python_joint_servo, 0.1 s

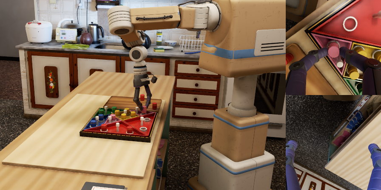R joints 124 1 -106 78 -84 36 74, 400 -89 1172, 0 0 -100, 0 100 0, 126, tips 0 -74 146, 0 74 147. L joints 91 79 -121 127 -69 -9 68, 181 414 907, -15 -6 -99, -39 92 0, 17, tips 0 18 145, 0 -16 146. Torso joints 596. Base. Camera -1087 1094 1430, 84 -45 -31, -46 -89 3
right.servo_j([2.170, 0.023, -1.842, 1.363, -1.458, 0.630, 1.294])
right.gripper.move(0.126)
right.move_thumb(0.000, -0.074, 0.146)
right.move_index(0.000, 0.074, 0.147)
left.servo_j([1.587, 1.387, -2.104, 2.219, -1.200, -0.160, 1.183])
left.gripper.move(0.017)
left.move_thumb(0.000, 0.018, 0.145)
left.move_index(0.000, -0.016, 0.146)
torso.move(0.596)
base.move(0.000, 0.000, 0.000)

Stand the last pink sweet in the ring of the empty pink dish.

right.servo_j([2.170, 0.022, -1.843, 1.361, -1.458, 0.631, 1.293])
left.servo_j([1.584, 1.387, -2.105, 2.217, -1.192, -0.165, 1.179])
left.gripper.move(0.002)
left.move_thumb(0.000, 0.010, 0.143)
left.move_index(0.000, -0.005, 0.141)
